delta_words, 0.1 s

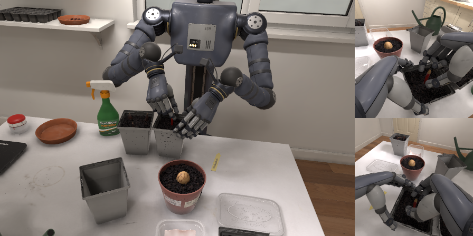R 5 422 699, 49 87 -10, -19 0 -98, 14, tips 15 27 124, 15 67 125, 6 44 74, -10 40 66, -21 39 59. L 29 451 694, -65 74 15, 23 0 97, 96, tips 15 12 122, 21 -107 124, 4 -108 124, -13 -102 121, -28 -101 104. Camera 584, 2 53 85, 100 -3 0

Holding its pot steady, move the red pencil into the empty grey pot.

R right 0 close 1t500502500i500499500m500500500r500500500l501500499 L right 0 tipaway 0 close 7t501492502i499507502m500503501r500499500
